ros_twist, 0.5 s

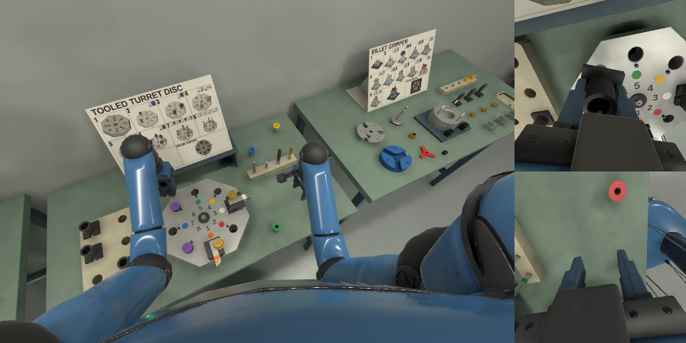R 438 -244 972, 0 0 -100, -97 -24 0, 46. L 533 225 1006, 2 0 -100, -14 -99 0, 39. Base. Head -11 58. Camera 99 -13 1718, 52 -10 -85, -20 -98 0

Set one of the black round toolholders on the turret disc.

right_twist: {linear: {x: 0.000, y: 0.000, z: 0.000}, angular: {x: 0.00, y: 0.00, z: 0.00}}
right_gripper: {position: 0.046}
left_twist: {linear: {x: 0.016, y: -0.223, z: 0.015}, angular: {x: 0.01, y: -0.01, z: -0.42}}
left_gripper: {position: 0.026}
cmd_vel: {linear: {x: 0.000, y: 0.000}, angular: {z: 0.000}}
head: {pan: 0.00, tilt: 0.00}
